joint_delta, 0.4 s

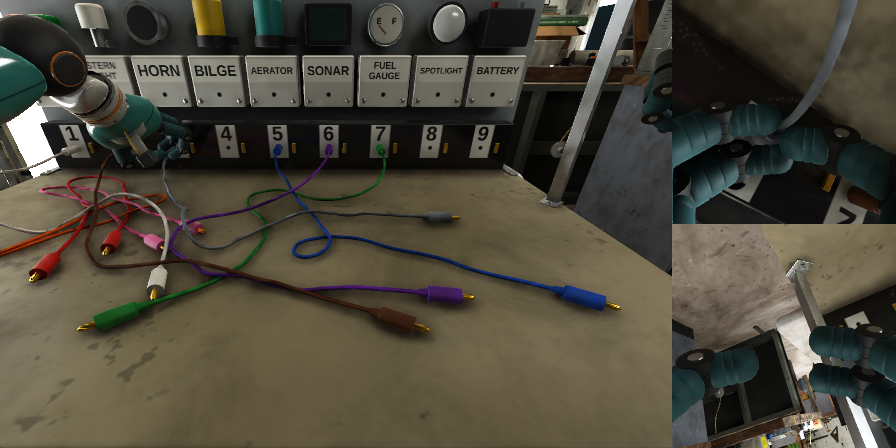R joints 31 92 -12 132 51 -62 -6, 505 -344 131, 67 0 -74, 28 93 25, 26, tips 0 -22 130, 12 21 131, -12 21 131. L joints 54 38 -12 85 23 -62 -32, 721 292 40, 76 -1 -64, -35 83 -43, 0, tips 0 7 127, 12 -10 130, -12 -2 128. Torso joints 415. Base. Head 0 29. Camera 191 0 193, 88 0 -48, 0 -100 0

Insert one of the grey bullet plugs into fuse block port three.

R504497496497500499497499t500500500i500500500m500501500 L523495495465504510489501t500495498i500506497m500503499 B500500500
